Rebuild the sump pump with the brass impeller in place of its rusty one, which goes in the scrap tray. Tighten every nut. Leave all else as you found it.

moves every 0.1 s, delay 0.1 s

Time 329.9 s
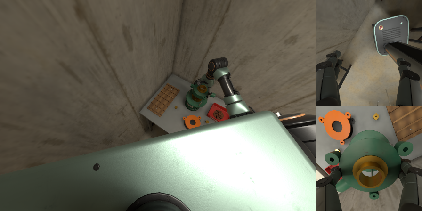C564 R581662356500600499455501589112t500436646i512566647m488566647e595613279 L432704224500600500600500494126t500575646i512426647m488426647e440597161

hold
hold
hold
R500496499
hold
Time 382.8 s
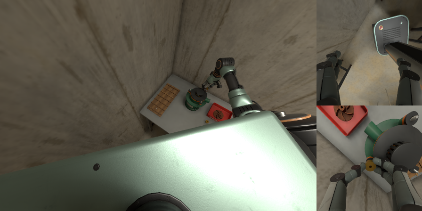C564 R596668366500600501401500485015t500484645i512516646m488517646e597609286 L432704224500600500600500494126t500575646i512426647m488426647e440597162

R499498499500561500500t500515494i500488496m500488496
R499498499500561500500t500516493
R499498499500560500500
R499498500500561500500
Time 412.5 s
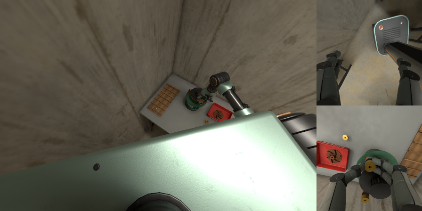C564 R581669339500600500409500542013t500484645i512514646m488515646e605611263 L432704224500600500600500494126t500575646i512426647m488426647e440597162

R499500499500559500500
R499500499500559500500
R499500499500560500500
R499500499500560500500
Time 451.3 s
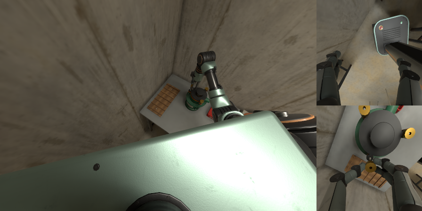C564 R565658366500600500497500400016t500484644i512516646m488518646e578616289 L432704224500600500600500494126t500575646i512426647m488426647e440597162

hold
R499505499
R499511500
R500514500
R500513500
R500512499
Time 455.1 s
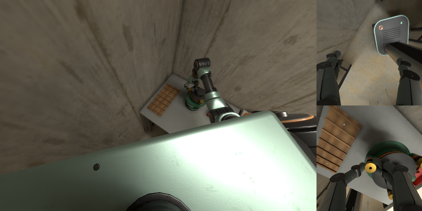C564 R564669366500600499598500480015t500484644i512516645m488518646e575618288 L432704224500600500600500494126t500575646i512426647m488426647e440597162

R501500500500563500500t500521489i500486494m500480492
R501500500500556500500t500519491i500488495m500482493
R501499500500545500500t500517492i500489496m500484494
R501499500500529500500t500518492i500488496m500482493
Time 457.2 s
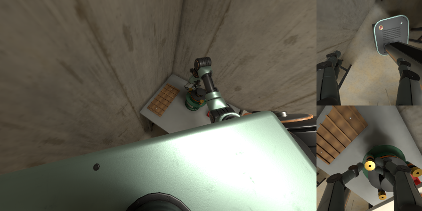C564 R564667365500600500593500536026t500478645i512521646m488522646e576618287 L432704224500600500600500494126t500575646i512426647m488426647e440597162

R501499498500440500500
R501499499500439500500
R501498499500440500500
R501498499500439500500
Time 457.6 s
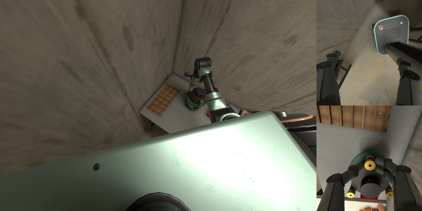C564 R565667365501600500524500597028t500477645i512522646m488522647e576618287 L432704224500600500600500494126t500575646i512426647m488426647e440597162

R501499499499440500500
R501499500499439500500
R501499500500439500500
R501499500500439500500
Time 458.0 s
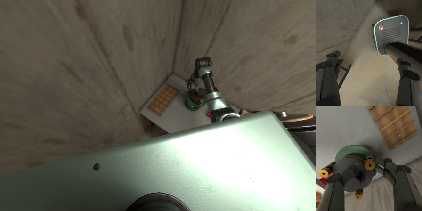C564 R565667365501600500443501582028t500477645i512522646m488522647e576618287 L432704224500600500600500494126t500575646i512426647m488426647e440597162

R500499500500439500500
R500498500500440500500
R500499500500440500500
R500499500500440500500
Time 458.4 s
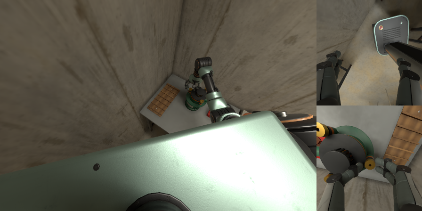C564 R565667365501600500402500521028t500477645i512522646m488522647e576618287 L432704224500600500600500494126t500575646i512426647m488426647e440597162

R499499500500440500500
R499498500500439500500
R499499500500439500500
R499501500500440500500
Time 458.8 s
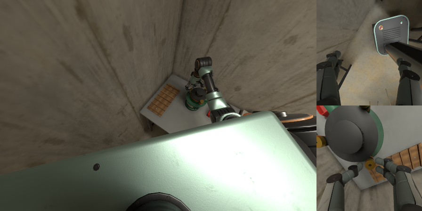C564 R565667365500600500419500441028t500477645i512522646m488522647e576618287 L432704224500600500600500494126t500575646i512426647m488426647e440597162

R499503499500444500500
R500503499500452500500
R500502499500468500500
R500501500500483500500
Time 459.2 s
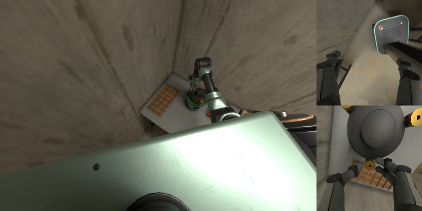C564 R565668366500600500483500401028t500477645i512522646m488522647e576618287 L432704224500600500600500494126t500575646i512426647m488426647e440597162

hold
hold
hold
R500499499500502500500t500505500i500496500m500494499
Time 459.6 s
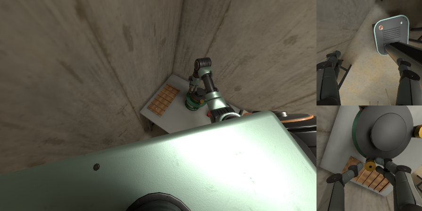C564 R565668366500600500498500400028t500477645i512522646m488522647e576618287 L432704224500600500600500494126t500575646i512426647m488426647e440597162

R500499499500503500500
R500499499500505500500t500505500m500494500
R500499499500509500500t500505500i500496500m500496500
R500499499500519500500t500501500i500501500m500501500
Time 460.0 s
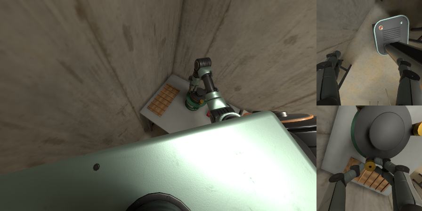C564 R565668366500600500490500400019t500482646i512518646m488517647e576618287 L432704224500600500600500494126t500575646i512426647m488426647e440597162

R500499499500530500500t500506498i500496499m500496498
R501499499501544500500t500512495i500491497m500491496
R501499498501553500500t500517492i500487495m500487495
R501499498500560500500
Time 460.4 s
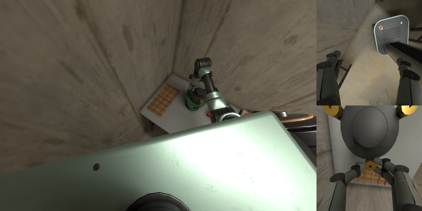C564 R565668365500600501439501421016t500484645i512518646m488516646e576618287 L432704224500600500600500494126t500575646i512426647m488426647e440597162

R501499498500561500500t500516493i500487495m500488496
R500499498500559500500i500487496
R500498498500561500500
R500498498500560500500
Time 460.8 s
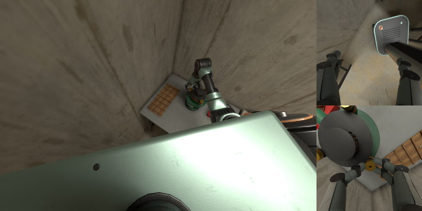C564 R565668365500600501402500482015t500484645i512517646m488515646e576618287 L432704224500600500600500494126t500575646i512426647m488426647e440597162

R499499498500561500500
R499499498500560500500
R499499498500560500500
R499499499500561500500
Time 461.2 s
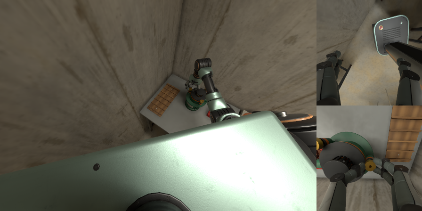C564 R565668365500600500421500562015t500484645i512517646m488515646e576618287 L432704224500600500600500494126t500575646i512426647m488426647e440597162

R498499499500561500500
R498499499500559500500
R498499499500559500500
R499499500500560500500
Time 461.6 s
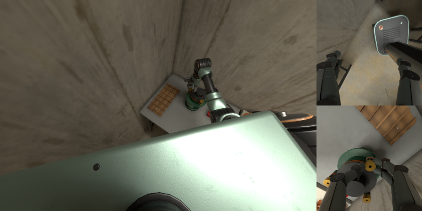C564 R565668365500600500505500600015t500484645i512517646m488515646e576618287 L432704224500600500600500494126t500575646i512426647m488426647e440597162

R499499500500561499500
R499499500500560499500
R499499500500560500500
R499499501500561500500
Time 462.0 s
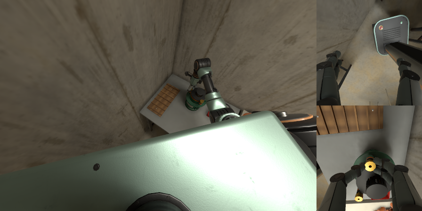C564 R565668365500600499571500570015t500484645i512517646m488515646e575618287 L432704224500600500600500494126t500575646i512426647m488426647e440597162

R500499501500560500500
R500499501500561500500
R500499501500559500500
R500499501500560500500
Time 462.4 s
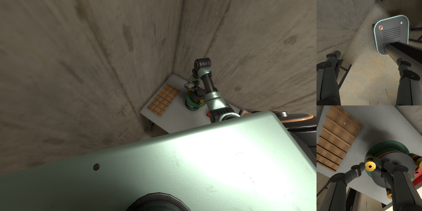C564 R564668365499600499599500484015t500484645i512517646m488515646e576618288 L432704224500600500600500494126t500575646i512426647m488426647e440597162

R501499501500561500500
R501499500500560500500
R501499500500553499500
R501499500500542499500
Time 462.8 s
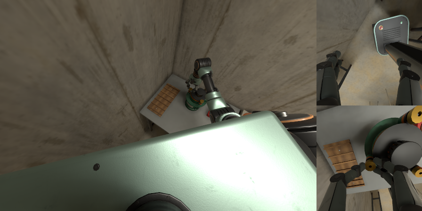C564 R564668366499600500556500417015t500484645i512517646m488515646e576618287 L432704224500600500600500494126t500575646i512426647m488426647e440597162

R501499500500526500500
hold
R500499499501502500500
hold
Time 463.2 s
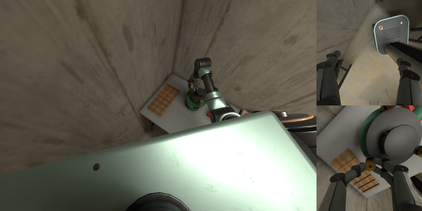C564 R565668366499600500535500406015t500484645i512517646m488515646e576617288 L432704224500600500600500494126t500575646i512426647m488426647e441597162

hold
Ri500487495m500490497
hold
R501499499
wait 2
R501497499500497500500t500510496i500492497m500494498
R501495499500493500500t500502500i500499500m500499500
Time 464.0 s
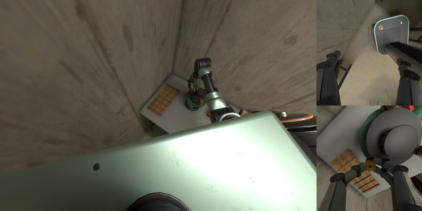C564 R565668366499600500535500406015t500484645i512517646m488515646e576618287 L432704224500600500600500494126t500575646i512426647m488426647e441597162

R501494499500482500500t500499500i500501500m500501500
R500493499500470500500t500498500i500503500m500503500
R500495498500456500500t500497500i500504500m500503500
R499497498500447500500t500497499m500503499
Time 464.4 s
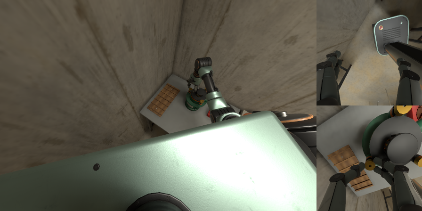C564 R565667365499600500557500418019t500482646i512518646m488518647e576617287 L432704224500600500600500494126t500575646i512426647m488426647e440597162

R499499498500440500500t500497499
R499500498500439500500
R500500498500440500500t500498500m500502500
R500499498500440500500i500501500m500502501
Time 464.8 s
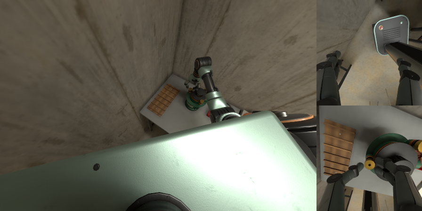C564 R565667365500600499600500493026t500478645i512521646m488520646e576618287 L432704224500600500600500494126t500575646i512426647m488426647e440597162

R500499498500440500500t500499501
R500499498500439501500
R500499498500439501500
R501499499500440500500
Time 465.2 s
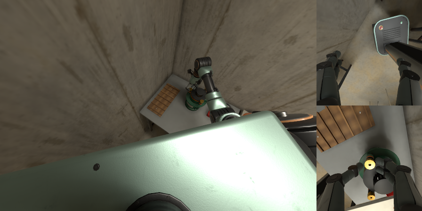C564 R565667365500600500572501570028t500477645i512522646m488522647e576618287 L432704224500600500600500494126t500575646i512426647m488426647e440597162

R501499499500439500500
R501499499500440500500
R501499499500439500500
R501500499500440500500
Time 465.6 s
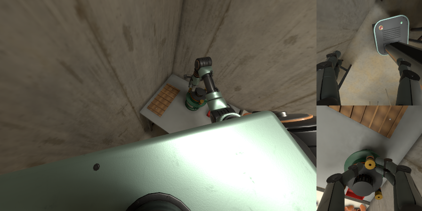C564 R565667365500600500494500600028t500477646i512522646m488522647e576618287 L432704224500600500600500494126t500575646i512426647m488426647e440597162

R501499500500441500500
R501499500500441500500
R500499500500439500500
R500499500500438500500
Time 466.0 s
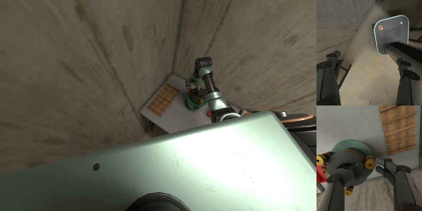C564 R565667365500600500422500563028t500477646i512522646m488522647e577618287 L432704224500600500600500494126t500575646i512426647m488426647e440597162

R500499500500439500500
R500499500500440500500
R500499500500439500500
R500499500500440500500
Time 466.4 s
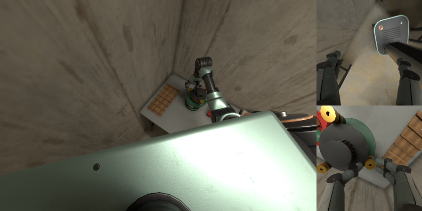C564 R565667365500600500400500493028t500477646i512522646m488522647e577618287 L432704224500600500600500494126t500575646i512426647m488426647e440597162

R500499500500439500500
R499501500500439500500
R499502500500441500500
R499503499500447500500
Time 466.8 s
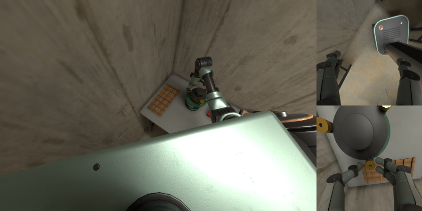C564 R565667365500600500439500420028t500477646i512522646m488522647e576617287 L432704224500600500600500494126t500575646i512426647m488426647e440597162

R499503499500457500500
R499502499500474500500
hold
hold
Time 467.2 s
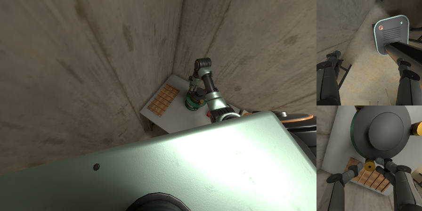C564 R565668365500600500497500400028t500477646i512522646m488522647e576618287 L432704224500600500600500494126t500575646i512426647m488426647e440597162

hold
Rt500505500i500495500m500495500
R500499499500502500500
R500499499500505500500t500505500m500495500
R500499499500509500500t500505500i500495500m500495500
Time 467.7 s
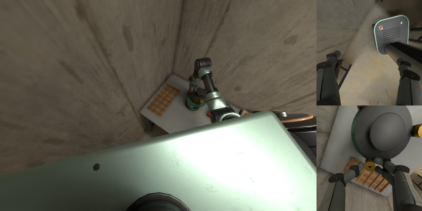C564 R565668365500600500494500400020t500481646i512518646m488519647e576618287 L432704224500600500600500494126t500575646i512426647m488426647e440597162

R501499499500519500500t500504499i500498499m500497499
R501499499500531500500t500510496i500494498m500493497
R501500499501544500500t500515493i500490496m500488495
R501499498501553500500t500516493i500489496m500488495
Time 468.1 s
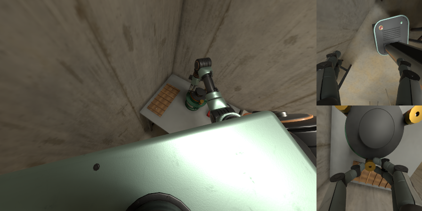C564 R565668365500600500456500410015t500484645i512516646m488516646e576618287 L432704224500600500600500494126t500575646i512426647m488426647e440597162

R501499498500559500500t500516493i500488496m500487495
R500499498500561500500
R500499498500561500500
R500499498500560500500
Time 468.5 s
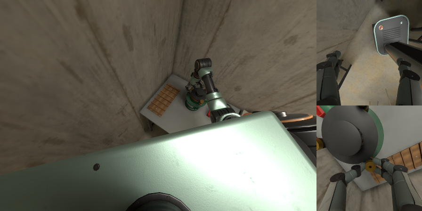C564 R565669365500600500407500463014t500484645i512515646m488516646e576618287 L432704224500600500600500494126t500575646i512426647m488426647e440597162

R500499498500560500500
R500499498500560500500
R500499498500560500500
R500499499500560500500
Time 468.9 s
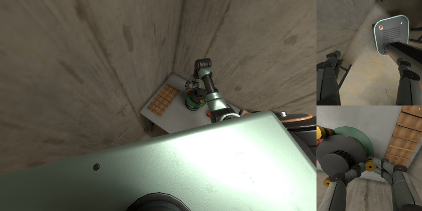C564 R565669365500600500415500553014t500484645i512515646m488516646e576618286 L432704224500600500600500494126t500575646i512426647m488426647e440597162

R499499499500561500500
R499499499500560499500
R500499499500560500500
R500499499500560500500
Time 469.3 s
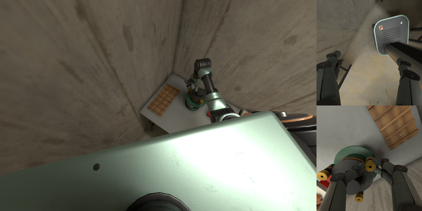C564 R565669365500600500484501599014t500484645i512515646m488516646e576618287 L432704224500600500600500494126t500575646i512426647m488426647e440597162

R500499499500561500500
R500499500500559499500
R500499500500559500500
R500499500500561500500
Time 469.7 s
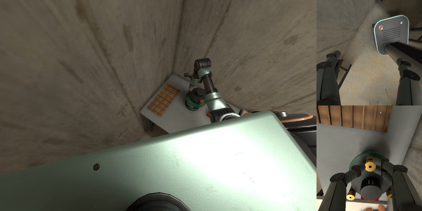C564 R565669365500600499554500584014t500484645i512515646m488516646e576618287 L432704224500600500600500494126t500575646i512426647m488426647e441597162

R500499500500561500500
R500499500500561500500
R501499500500560500500
R501499499500560500500
